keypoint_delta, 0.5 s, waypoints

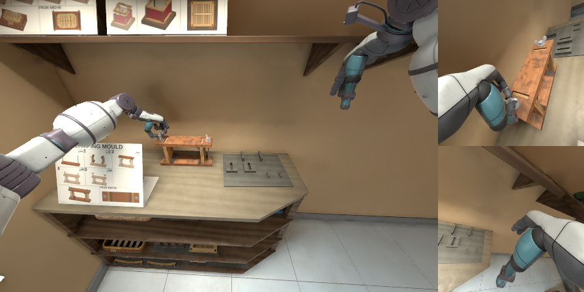R 384 139 465, 0 100 0, 42 0 91, 119, tips 21 -14 152, 30 130 154, 6 130 155. L -347 449 737, 4 100 1, -71 3 -71, 6, tips 25 -38 133, 27 -72 136, 9 -56 78. Camera 642, 0 58 82, 100 0 0

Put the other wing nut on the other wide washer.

R500500500t500500500 L500507500503500505495500497t500493498i502509495m500500500
